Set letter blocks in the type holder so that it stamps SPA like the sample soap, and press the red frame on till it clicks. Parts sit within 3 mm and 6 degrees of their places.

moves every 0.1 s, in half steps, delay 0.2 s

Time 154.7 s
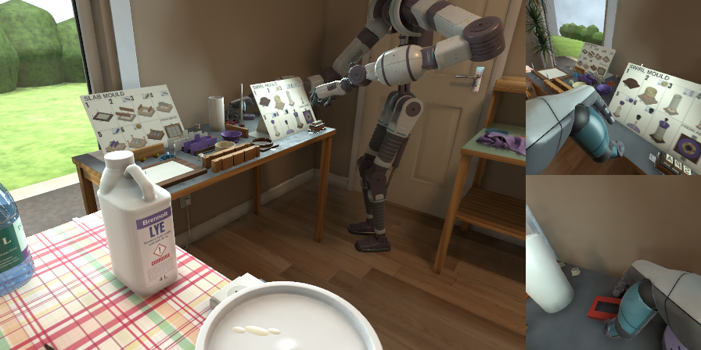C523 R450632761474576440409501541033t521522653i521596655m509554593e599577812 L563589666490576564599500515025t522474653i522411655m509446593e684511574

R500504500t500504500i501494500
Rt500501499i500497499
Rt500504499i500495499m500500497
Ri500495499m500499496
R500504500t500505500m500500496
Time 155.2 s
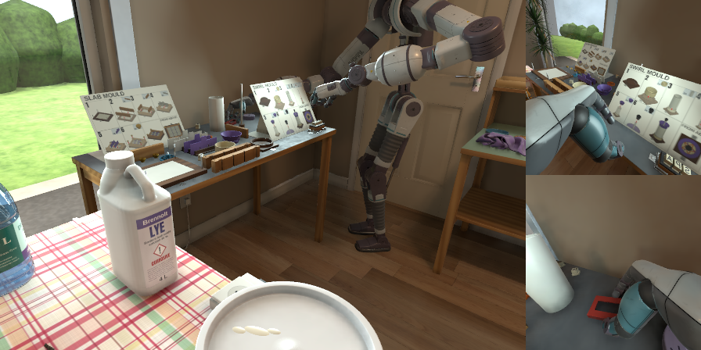C523 R450632761474576440409501541029t522523653i522592655m509554593e599577812 L563589666490576564599500515025t522474653i522411655m509446593e684511574

Rm500500496
hold
Rm500500496
hold
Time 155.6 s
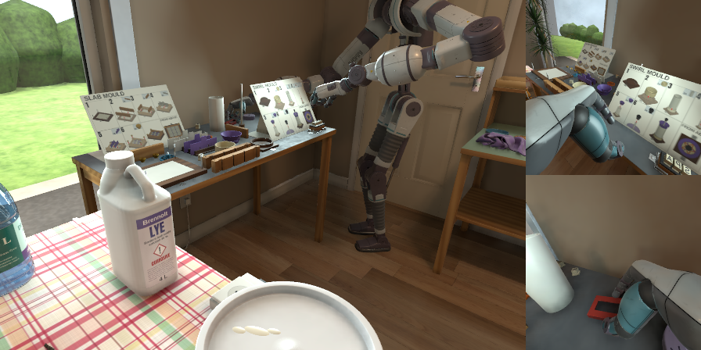C523 R450632761474576440409501541029t522524653i522592655m509554587e599577812 L563589666490576564599500515025t522474653i522411655m509446593e684511574

hold
R500486500
R504470500500498498500
R508442501500496498500
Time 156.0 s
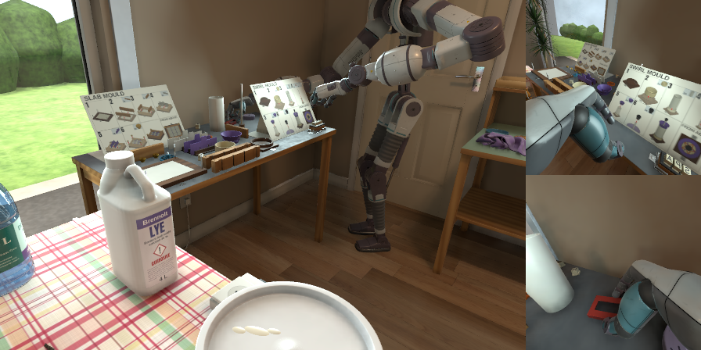C523 R450632761475576440409502541029t522524653i522592655m509554584e599577812 L563589666490576564599500515025t522474653i522411655m509446593e684511574

R516422503500494498500
R528408504498490496500
R538404505499488494500
R544404506499486492500
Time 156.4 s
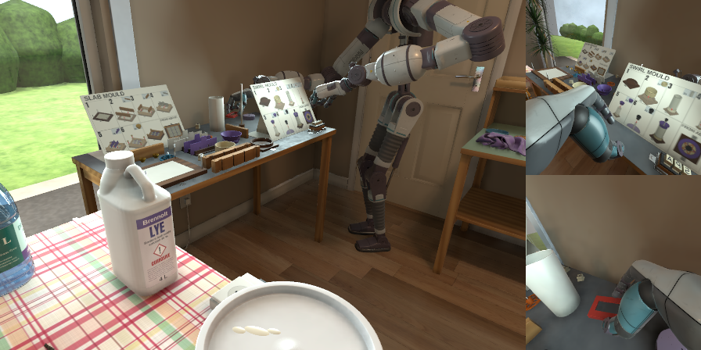C523 R453618762477576440407503538029t522524653i522591655m509554584e601577816 L563589666490576564599500515025t522474653i522411655m509446593e684511574

R548408504497486492500e505488555
R552410503497486492500
R556412501499486490500
R558412497499486492500
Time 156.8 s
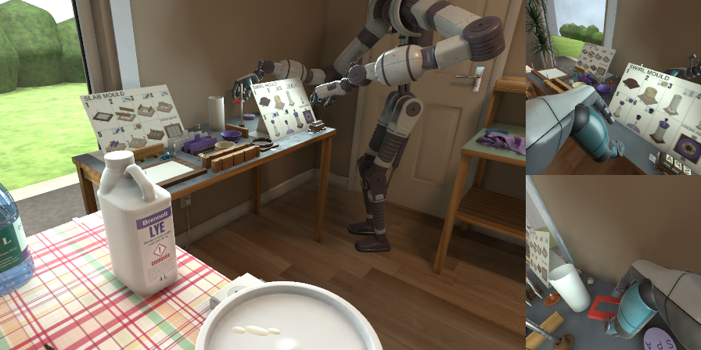C523 R463597763486577437405507530029t522524653i522591655m509554584e603576826 L563589666490576564599500515025t522474653i522411655m509446593e684511574

R561412495499488492500
R563418491499492492500
R564418485501494492500
R568422478503498494500
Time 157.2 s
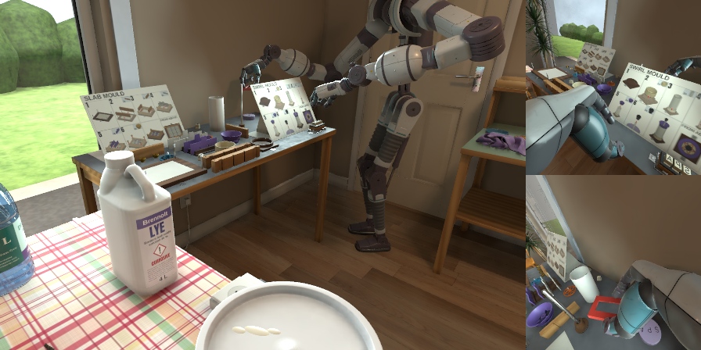C523 R477578763495577436403512522029t522524653i522591655m509554584e605574835 L563589666490576564599500515025t522474653i522411655m509446593e684511574

R569422470502502496500
R572430460502510496500
R573436450504516498500
R575448440506522501500e497510470
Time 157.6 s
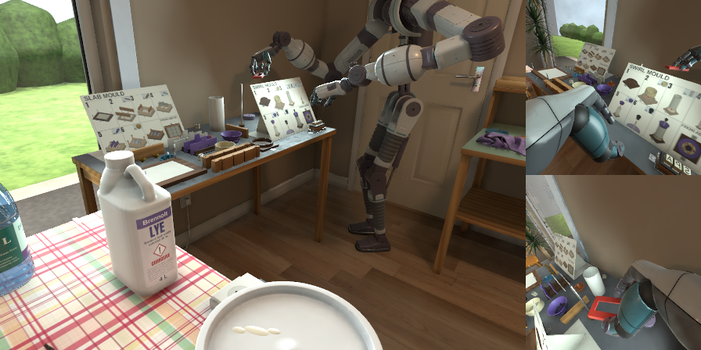C523 R491561758496578438404514524029t522524653i522591655m509554584e606574837 L563589666490576564599500515025t522474653i522411655m509446593e684511574

R578458433506526503500e496514457
R580474431508530505500e499520444
R582490433508534505500e506526436
R588508439508534505500e517530439
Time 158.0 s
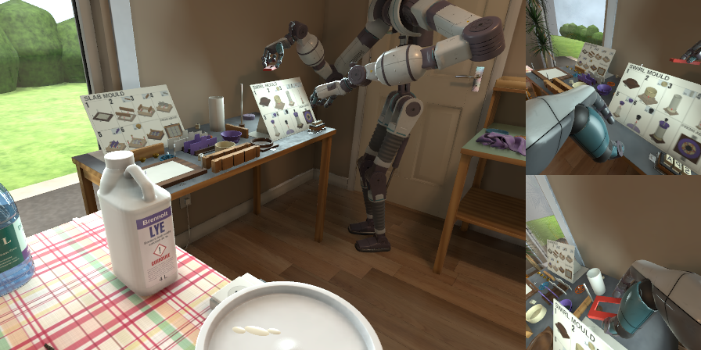C523 R508551746483580443410511542029t522524653i522591655m509554584e606576831 L563589666490576564599500515025t522474653i522411655m509446593e684511574

R593524448508530505500e531532448
R593542464506524505500e549536470
R592554480504516504500e565538494
R589566494502510504500e579536517
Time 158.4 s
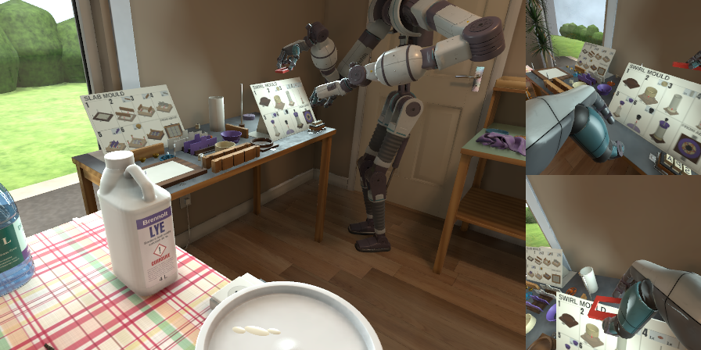C523 R526553735466581452422505563029t522524653i522591655m509554584e611583819 L563589666490576564599500515025t522474653i522411655m509446593e684511574

R584568503502506504500e587532534
R581570511500502504500e592524546
R579574515e597518557
R577576519498498502500e599512563
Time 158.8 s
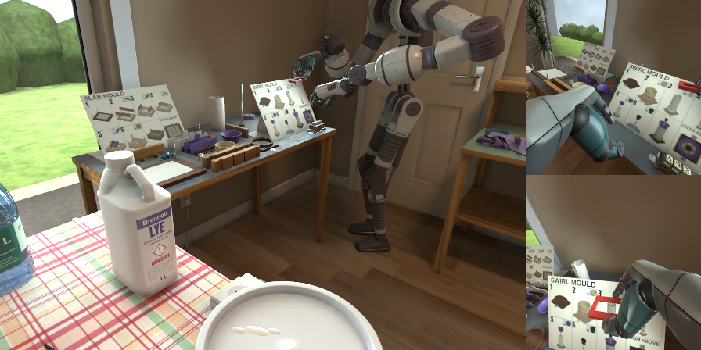C523 R545567735459580456427501569029t522524653i522591655m509554584e627591822 L563589666490576564599500514025t522474653i522411655m509446593e684510574

R573574520498496504500e599502567
R573578518498496502500e596496569
R571576518498496502500e591486566
R569580516498498502500e587482562
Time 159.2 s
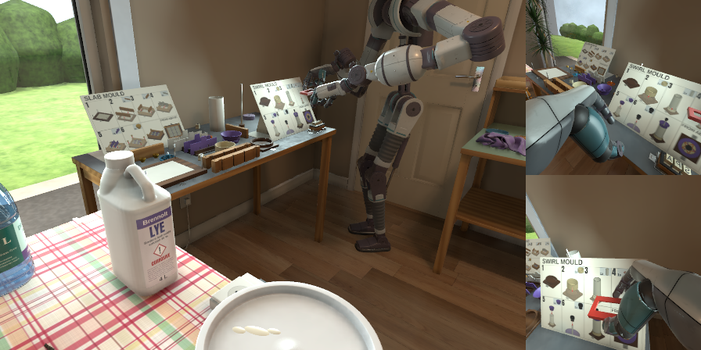C523 R561583739458579454426500568029t522524653i522591655m509554584e649593836 L563589666490576564599500515025t522474653i522411655m509446593e684511574

R567582514498498502500e580482553
R559574509e569484540
R550564504e554488527
R534546501498500500500e537490515
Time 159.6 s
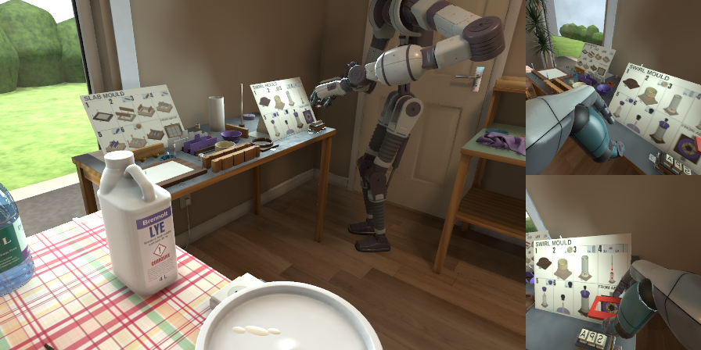C523 R576601742458577453425500566029t522524653i522591655m509554584e667590849 L563589666491576564599500515025t522474653i522411655m509446593e684510574

R524536500e525496508
R510516499e510500503
hold
hold
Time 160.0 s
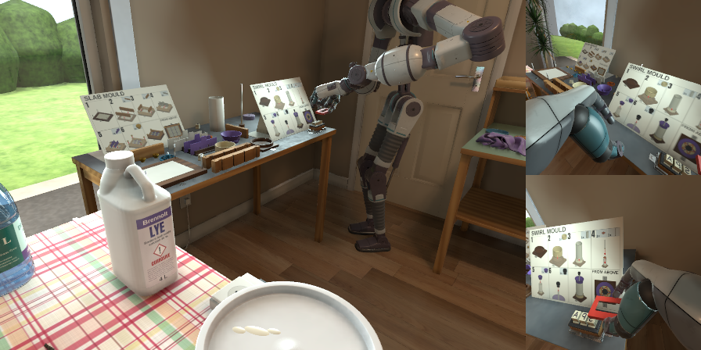C523 R583610742458577452425500566029t521524653i522591655m509554584e676588853 L563589666490576564599500515025t522474653i522411655m509446593e684511574

hold
R495500492
R487502483
R484502479498500502500
R484502479
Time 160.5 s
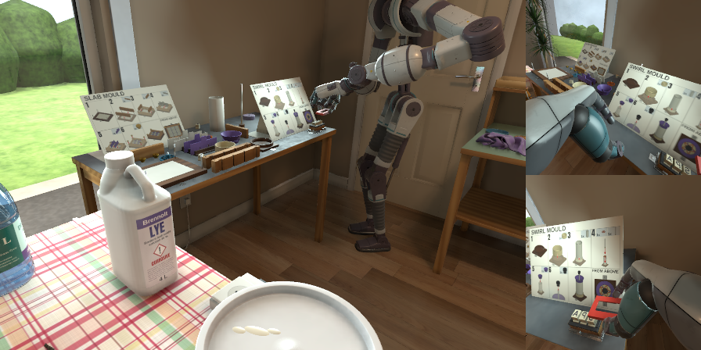C523 R583610742458577452425500566029t521524653i522591655m509554584e676588852 L563589666490576564599500515025t522474653i522411655m509446593e684511574

R486502479
R486502479498500502500
R486502479e486508481
R486502479e484508481
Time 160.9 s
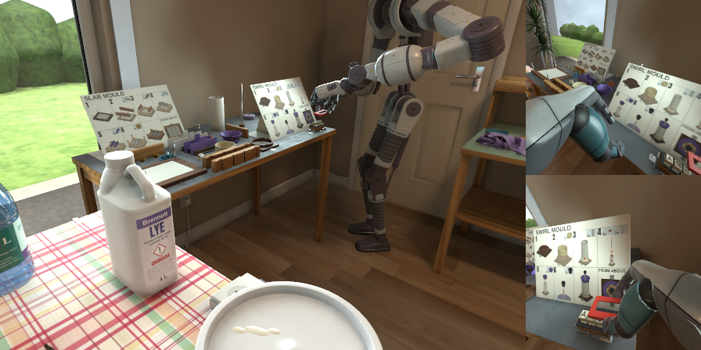C523 R579610737457576451425500566029t521524653i522591655m509554584e674591847 L563589666490576564599500515025t522474653i522411655m509446593e684511574

R484502479498500500500e486508479
R484504479e488508479
R486502479498500502500e488508479
R486504479498500502500e490508481
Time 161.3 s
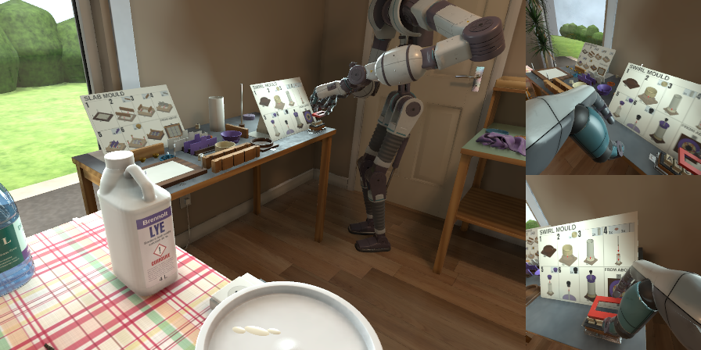C523 R576611732457575450425501566029t521524653i522591655m509554584e671593842 L563589666490576564599500515025t522474653i522411655m509446593e684511574

R488510481e492508481
R487514483498500500500e491506483
R491520487e497504490
R493522491e499502494
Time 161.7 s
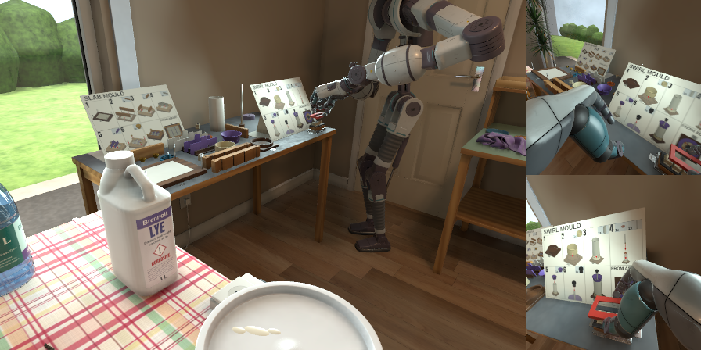C523 R573612727456574449425501566029t522524653i522591655m509554584e669595838 L563589666490576564599500515025t522474653i522411655m509446593e684511574

R498524496e502500498
R500522500e504500502
R500512500e502500502
Re502500502
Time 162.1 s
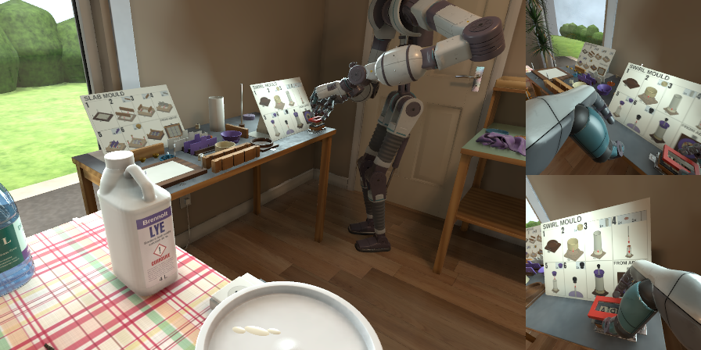C523 R571617725456574449425502566029t521524653i522591655m509554584e668595836 L563589666490576564599500515025t522474653i522411655m509446593e684511574

hold
hold
R500502500
R500504500
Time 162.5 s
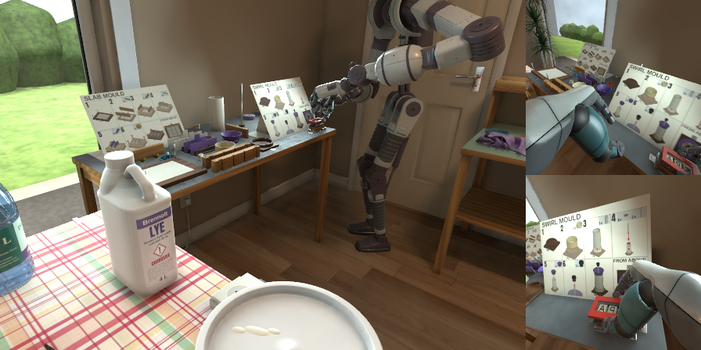C523 R571618725456574449425502566029t521524653i522591655m509554584e669595836 L563589666490576564599500515025t522474653i522411655m509446593e684511574

R500504500
R500506500
R500506500
R500506500
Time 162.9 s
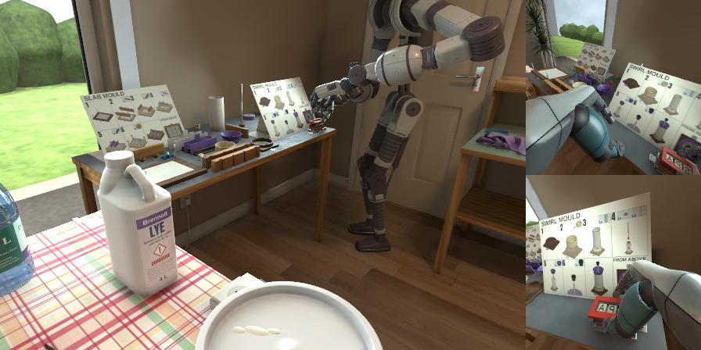C523 R571619725456574449425502566029t521524653i522591655m509554584e669595836 L563589666490576564599500515025t522474653i522411655m509446593e684511574

R500506500
hold
R500504500
hold
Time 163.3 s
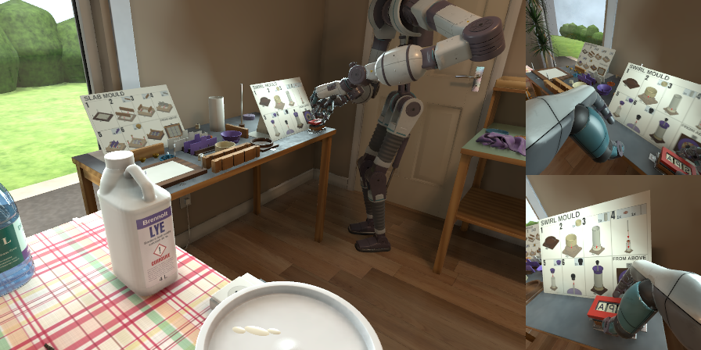C523 R571620725456574449425502566029t522524653i522591655m509554584e669595836 L563589666490576564599500515025t522474653i522411655m509446593e684511574

R500502500
R500504500
R500506500
R500506500
